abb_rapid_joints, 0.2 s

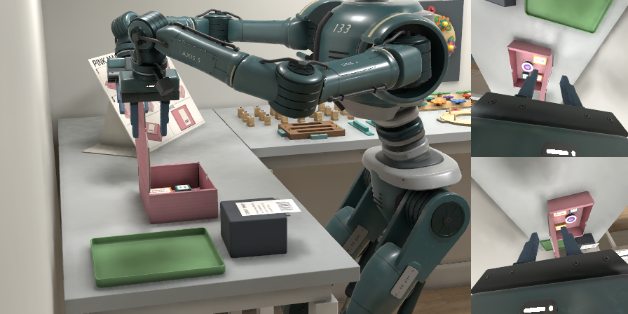R joints 89 44 -82 78 112 -79 -56, 550 -178 992, 3 50 -87, -100 2 -2, 44. L joints 85 30 -67 73 91 -99 -48, 557 141 1015, 1 -26 -97, 100 -2 1, 45. Torso joints 362. Base. Camera 754 1653 1384, -23 -93 -27, -97 24 -2
T_ROB_R: MoveAbsJ [89.0,44.3,-81.8,78.4,111.7,-78.7,-56.0], vmax, fine, tool0;
T_ROB_R: g_MoveTo 44.4;
T_ROB_L: MoveAbsJ [85.3,29.7,-66.6,73.3,90.7,-98.5,-47.8], vmax, fine, tool0;
T_ROB_L: g_MoveTo 44.5;
Set_torso [362.1];
Set_base [0.0,0.0,0.0];

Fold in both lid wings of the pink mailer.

T_ROB_R: MoveAbsJ [88.3,43.7,-82.0,78.4,111.1,-77.9,-55.8], vmax, fine, tool0;
T_ROB_R: g_MoveTo 38.4;
T_ROB_L: MoveAbsJ [84.7,29.4,-67.0,73.3,90.0,-98.0,-47.8], vmax, fine, tool0;
T_ROB_L: g_MoveTo 37.5;
Set_base [-0.1,-0.2,0.0];
